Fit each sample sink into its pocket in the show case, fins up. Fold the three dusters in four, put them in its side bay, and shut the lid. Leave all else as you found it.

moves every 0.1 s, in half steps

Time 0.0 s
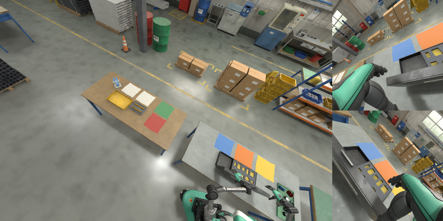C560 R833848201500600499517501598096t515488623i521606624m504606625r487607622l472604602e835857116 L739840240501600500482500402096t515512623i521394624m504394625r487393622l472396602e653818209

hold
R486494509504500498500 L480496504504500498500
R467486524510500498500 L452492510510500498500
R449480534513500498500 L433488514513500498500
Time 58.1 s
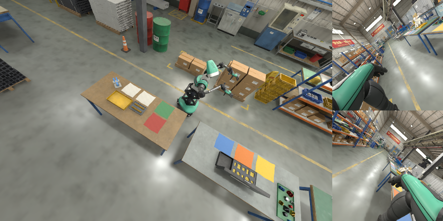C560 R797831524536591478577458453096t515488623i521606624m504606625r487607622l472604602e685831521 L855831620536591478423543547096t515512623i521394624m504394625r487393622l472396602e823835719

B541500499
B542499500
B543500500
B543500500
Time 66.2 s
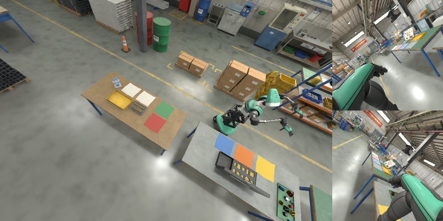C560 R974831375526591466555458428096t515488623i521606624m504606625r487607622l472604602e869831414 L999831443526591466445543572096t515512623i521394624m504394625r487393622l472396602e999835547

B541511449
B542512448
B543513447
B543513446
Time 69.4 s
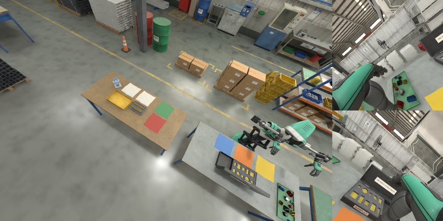C560 R884831311480591463456458421096t515488623i521606624m504606625r487607622l472604602e877831423 L982831256479591463544542579096t515512623i521394624m504394625r487393622l472396602e999835292

B514504482
B511504485
B509503489
B507503492
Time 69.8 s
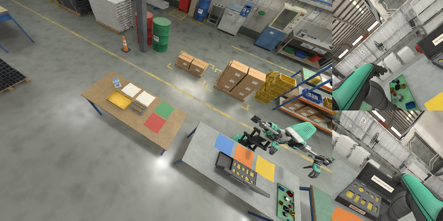C560 R879831312478591464452458423096t515488623i521606624m504606625r487607622l472604602e878831424 L974831252478591464548542577096t515512623i521394624m504394625r487393622l472396602e999835283

B504502495
hold
hold
hold
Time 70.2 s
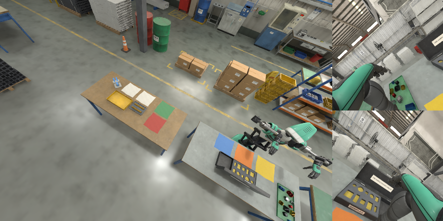C560 R878831311478591464451458423096t515488623i521606624m504606625r487607622l472604602e878831423 L973831251477591464549542576096t515512623i521394624m504394625r487393622l472396602e999835282

hold
hold
hold
B501501496
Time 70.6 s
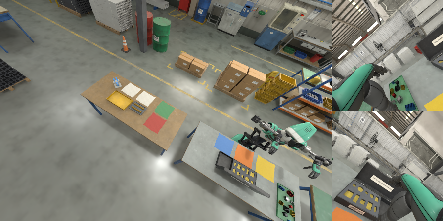C560 R878831311478591464451458424096t515488623i521606624m504606625r487607622l472604602e878831424 L973831251477591464549542576096t515512623i521394624m504394625r487393622l472396602e999835282

B502504487
B504506477
B506509467
B508511458
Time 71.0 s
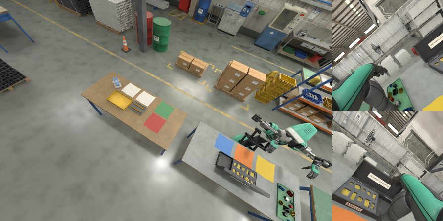C560 R875831317475591466447458427096t515488623i521606624m504606625r487607622l472604602e882831428 L966831251475590465553543573096t515512623i521394624m504394625r487393622l472396602e999835274

B509514449
B510515442
B512517435
B513519430
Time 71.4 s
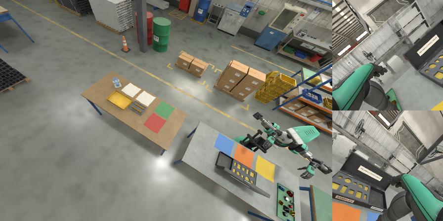C560 R868831331470591470435458437096t515488623i521606624m504606625r487607622l472604602e894831440 L947831251470591470565543563096t515512623i521394624m504394625r487393622l472396602e999835257

B514520425
B515520422
B515521420
B515521419
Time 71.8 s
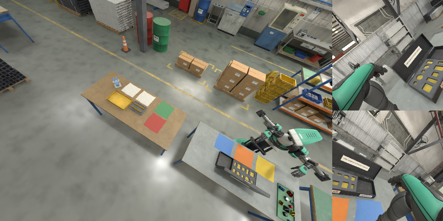C560 R863831352464591478422458454096t515488623i521606624m504606625r487607622l472604602e914831452 L921831256464591478578542546096t515512623i521394624m504394625r487393622l472396602e999835238

B515521419
B515520421
B514520425
B513519429
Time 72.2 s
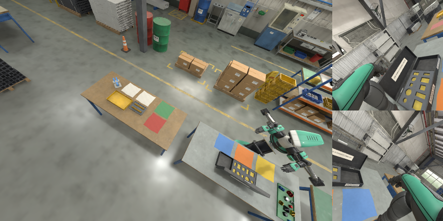C560 R863831374460591487413458473096t515488623i521606624m504606625r487607622l472604602e936831460 L897831267460591487587542527096t515512623i521394624m504394625r487393622l472396602e992835225

B512517435
B511515441
B509514449
B507512457
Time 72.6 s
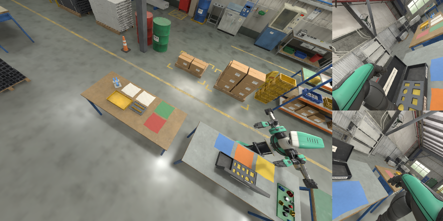C560 R867831391458591495410458489096t515488623i521606624m504606625r487607622l472604602e954831462 L880831279458591495590542511096t515512623i521394624m504394625r487393622l472396602e967835221

B506509466
B505506475
B503504485
hold
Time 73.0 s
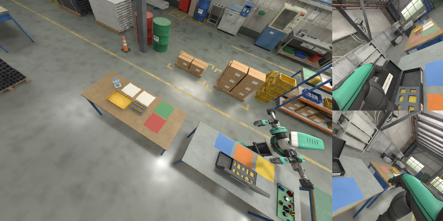C560 R869831398458591498409458497096t515488623i521606624m504606625r487607622l472604602e962831462 L874831286458591498591542503096t515512623i521394624m504394625r487393622l472396602e955835221

hold
hold
hold
hold
